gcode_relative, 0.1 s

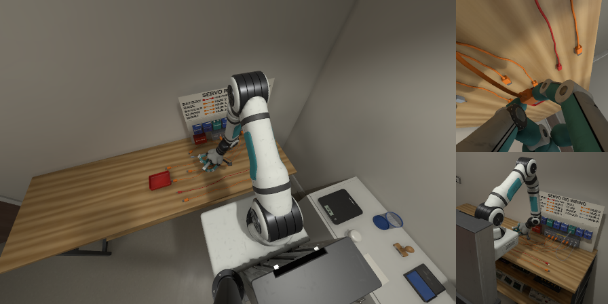R 484 143 117, -5 65 -76, -6 75 66, 38, tips 0 28 100, 13 -4 146, 16 22 108, -15 20 107, -14 -4 146. Camera 11 164 949, 53 -19 -83, -33 -95 0

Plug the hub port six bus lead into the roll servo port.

G91 G1 X9.1 Y-21.3 Z13.6 A0.0 B0.0 C-5.0 S38.0
